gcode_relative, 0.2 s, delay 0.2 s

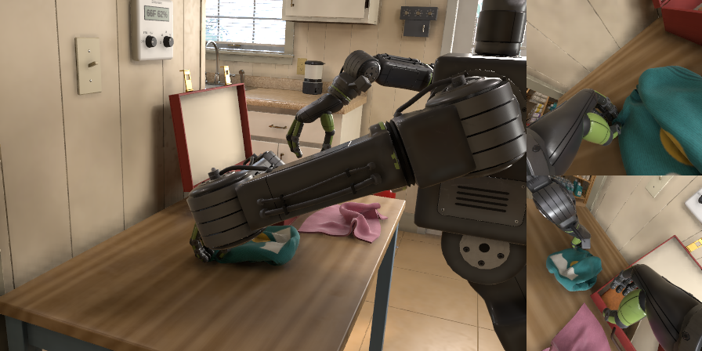R 369 -260 200, 0 0 -100, 91 42 0, 40, tips 15 20 124, 21 74 125, 4 74 125, -13 75 122, -27 76 109. L 488 -22 15, 2 1 -100, -100 -9 -2, 7, tips 16 -40 121, 21 -62 124, 4 -64 124, -13 -61 122, -28 -64 109. Base. Camera 56 838 461, 35 -90 -27, -93 -38 4

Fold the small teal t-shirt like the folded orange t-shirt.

T2 G91 G1 X-1.7 Y-0.9 Z-0.4 A0.0 B0.0 C0.0 S0.0
T2 M100 (index) -0.4 1.0 0.1
T2 M100 (ring) 0.0 1.4 0.0
T2 M100 (little) 0.0 1.1 0.0
